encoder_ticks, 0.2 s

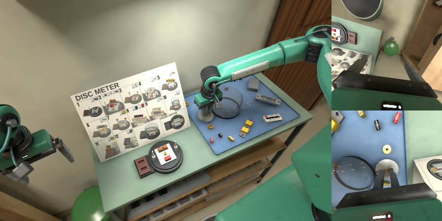R joints 98 38 -110 106 -88 73 -108, 555 -159 40, -1 0 -100, 8 100 0, 18. L joints 117 76 -96 110 -76 107 -144, 478 442 271, -1 -1 -100, 0 100 -1, 110. Torso joints 599. Base. Camera 109 242 763, 59 -26 -76, -48 -87 -7
3161,2476,792,3256,1045,2882,819,18,3376,2908,960,3294,1182,3263,407,110,599,0,0,2048

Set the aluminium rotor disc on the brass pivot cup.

3161,2477,792,3260,1041,2879,823,14,3376,2908,960,3294,1182,3263,407,110,599,0,0,2048
